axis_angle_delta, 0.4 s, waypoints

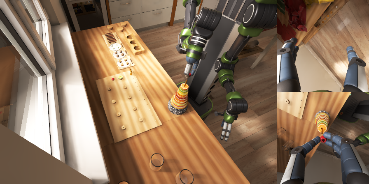R 485 222 1126, -2 7 -100, -92 -38 -1, 8, tips 0 -14 145, 12 10 146, -12 13 146. L 289 478 717, 31 34 -89, -76 -47 -45, 126, tips 0 75 145, 12 -74 147, -12 -74 147. Base. Camera 956 523 1640, -33 -52 -79, -84 54 0

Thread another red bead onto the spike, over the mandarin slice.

right position: 0.3 0.1 -1.4; gripper: 0.0; thumb: 0.0 0.6 -0.2; index: 0.0 -0.5 -0.2; middle: 0.0 -0.4 -0.1
left position: 0.0 0.0 0.0; rotation: 0.98 0.18 0.04 0.1
base: 0.0 0.0 0.0
